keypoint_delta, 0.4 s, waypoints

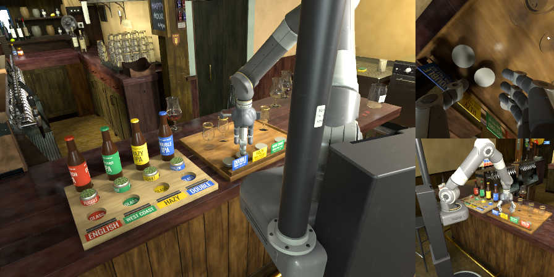R 128 555 1006, 0 100 1, 14 -1 99, 69, tips 0 -47 176, 30 45 178, 0 45 178, -30 45 178. Base. Camera 622, -2 46 89, 100 4 0

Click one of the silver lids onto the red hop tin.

R500536501500501505500501496i500499500m500500500r500500500 B500500500
